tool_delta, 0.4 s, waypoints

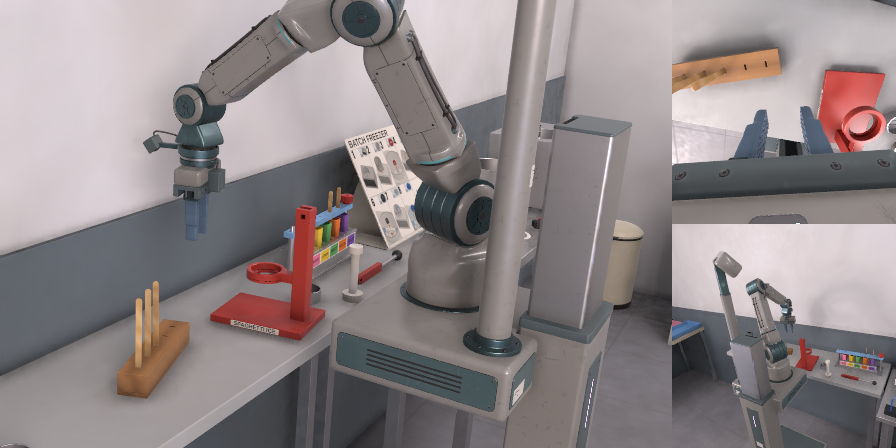R -213 484 1472, 0 100 1, 21 -1 98, 34. Base. Camera 701, 2 30 95, 100 -7 0

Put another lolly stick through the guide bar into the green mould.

R523399510500500494500 B500500500
